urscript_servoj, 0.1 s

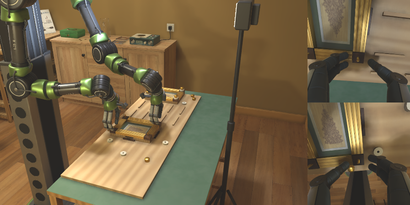R joints -10 -14 111 39 -85 107, 374 -102 889, 0 0 -100, -11 -99 0, 42, tips 0 -30 145, 12 29 147, -12 29 147. L joints -31 28 58 -37 -103 -68, 561 9 888, 0 0 -100, 10 100 0, 43, tips 0 29 145, 12 -31 146, -12 -31 146. Torso joints 741. Camera 888 -1212 1572, -25 87 -43, 96 27 -1
servoj([-0.1695, -0.2495, 1.9375, 0.6726, -1.4816, 1.8605]) # right
rq_move(171) # right
set_thumb([0.000, -0.030, 0.145]) # right
set_index([0.012, 0.029, 0.147]) # right
set_middle([-0.012, 0.029, 0.147]) # right
servoj([-0.5397, 0.4919, 1.0193, -0.6433, -1.8016, -1.1851]) # left
rq_move(168) # left
set_thumb([0.000, 0.029, 0.145]) # left
set_index([0.012, -0.031, 0.146]) # left
set_middle([-0.012, -0.031, 0.146]) # left
set_torso([0.741])

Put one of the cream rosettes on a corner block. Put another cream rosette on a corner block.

servoj([-0.1095, -0.2583, 2.0224, 0.6815, -1.5782, 1.8620]) # right
rq_move(170) # right
servoj([-0.5095, 0.4543, 1.1586, -0.6667, -1.8640, -1.2743]) # left
rq_move(170) # left
set_index([0.012, -0.030, 0.146]) # left
set_middle([-0.012, -0.030, 0.146]) # left
